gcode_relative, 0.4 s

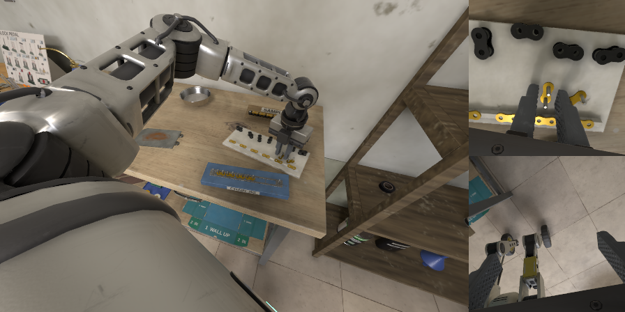R 373 -279 236, 0 0 -100, 0 -100 0, 110. L 497 160 25, 0 1 -100, -3 -100 -1, 20. Base. Head 39 48. Camera 102 49 426, 53 42 -74, 62 -78 0

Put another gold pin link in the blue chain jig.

T2 G91 G1 X0.0 Y0.0 Z0.0 A0.0 B0.0 C0.0 S0.4
